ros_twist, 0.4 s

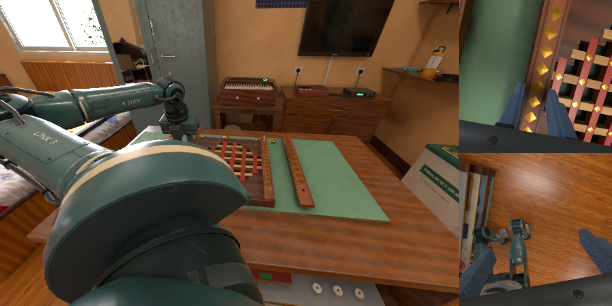R 350 -329 1141, 0 0 -100, 0 -100 0, 110. L 139 620 896, 11 17 -98, 86 -51 1, 27. Base. Head 66 35. Camera 65 80 1230, 34 75 -57, 91 -41 0

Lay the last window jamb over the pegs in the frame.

right_twist: {linear: {x: 0.000, y: 0.000, z: 0.000}, angular: {x: 0.00, y: 0.00, z: 0.00}}
right_gripper: {position: 0.110}
left_twist: {linear: {x: -0.001, y: -0.002, z: -0.015}, angular: {x: 0.00, y: 0.00, z: 0.00}}
left_gripper: {position: 0.019}
cmd_vel: {linear: {x: 0.000, y: 0.000}, angular: {z: 0.000}}
head: {pan: 0.00, tilt: 0.00}
